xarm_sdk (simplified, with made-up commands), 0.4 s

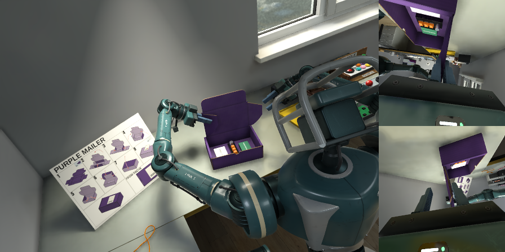R 556 -85 973, 13 81 -57, -99 15 0, 48. L 570 194 971, -8 -82 -57, 99 -10 1, 7. Base. Camera -367 358 1698, 79 -6 -61, -22 -96 -19
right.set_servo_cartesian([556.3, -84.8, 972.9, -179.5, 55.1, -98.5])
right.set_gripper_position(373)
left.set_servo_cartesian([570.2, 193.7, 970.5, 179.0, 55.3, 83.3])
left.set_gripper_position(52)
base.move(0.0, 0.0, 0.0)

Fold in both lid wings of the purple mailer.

right.set_servo_cartesian([570.5, -56.3, 972.5, -179.5, 55.1, -96.0])
right.set_gripper_position(386)
left.set_servo_cartesian([570.5, 193.9, 970.5, 179.0, 55.2, 83.4])
left.set_gripper_position(38)
base.move(-0.1, 0.1, 0.0)
